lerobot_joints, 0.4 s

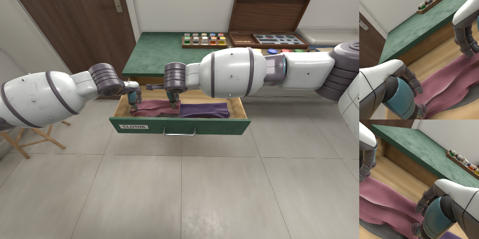R joints 122 28 -101 108 -135 76 -90, 748 39 733, -1 -1 -100, 100 0 -1, 26, tips 22 35 153, 30 81 154, 6 82 154. L joints 98 58 -73 117 42 -71 62, 735 231 732, -1 0 -100, -100 0 1, 27, tips 21 -34 153, 30 -81 154, 6 -81 154. Torso joints 281. Base. Camera 252 1 1223, 62 1 -79, 2 -100 0
{"right_j1.pos": 121.8, "right_j2.pos": 27.7, "right_j3.pos": -101.2, "right_j4.pos": 108.2, "right_j5.pos": -134.9, "right_j6.pos": 76.2, "right_j7.pos": -90.2, "right_grip.pos": 22, "right_thumb_x.pos": 21.8, "right_thumb_y.pos": 34.9, "right_thumb_z.pos": 152.7, "right_index_x.pos": 30.0, "right_index_y.pos": 81.1, "right_index_z.pos": 153.9, "right_middle_x.pos": 5.9, "right_middle_y.pos": 81.9, "right_middle_z.pos": 154.2, "left_j1.pos": 97.6, "left_j2.pos": 58.5, "left_j3.pos": -72.6, "left_j4.pos": 117.3, "left_j5.pos": 42.4, "left_j6.pos": -71.1, "left_j7.pos": 61.7, "left_grip.pos": 23, "left_thumb_x.pos": 21.3, "left_thumb_y.pos": -33.5, "left_thumb_z.pos": 152.9, "left_index_x.pos": 29.7, "left_index_y.pos": -81.0, "left_index_z.pos": 154.4, "left_middle_x.pos": 5.8, "left_middle_y.pos": -81.3, "left_middle_z.pos": 154.3, "t1.pos": 281.1, "forward.pos": 0.0, "left.pos": 0.0, "turn_left.pos": 0.0}

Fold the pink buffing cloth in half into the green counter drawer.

{"right_j1.pos": 119.6, "right_j2.pos": 27.3, "right_j3.pos": -102.5, "right_j4.pos": 107.1, "right_j5.pos": -138.1, "right_j6.pos": 74.9, "right_j7.pos": -89.0, "right_grip.pos": 23, "right_thumb_x.pos": 21.2, "right_thumb_y.pos": 33.8, "right_thumb_z.pos": 152.7, "right_index_x.pos": 30.0, "right_index_y.pos": 81.5, "right_index_z.pos": 154.2, "right_middle_x.pos": 5.9, "right_middle_y.pos": 82.3, "right_middle_z.pos": 154.0, "left_j1.pos": 95.9, "left_j2.pos": 58.2, "left_j3.pos": -74.1, "left_j4.pos": 116.4, "left_j5.pos": 39.2, "left_j6.pos": -68.7, "left_j7.pos": 63.1, "left_grip.pos": 16, "left_thumb_x.pos": 21.4, "left_thumb_y.pos": -35.4, "left_thumb_z.pos": 153.7, "left_index_x.pos": 29.7, "left_index_y.pos": -80.7, "left_index_z.pos": 154.3, "left_middle_x.pos": 5.8, "left_middle_y.pos": -81.3, "left_middle_z.pos": 154.2, "t1.pos": 280.3, "forward.pos": 0.3, "left.pos": 0.0, "turn_left.pos": 0.0}
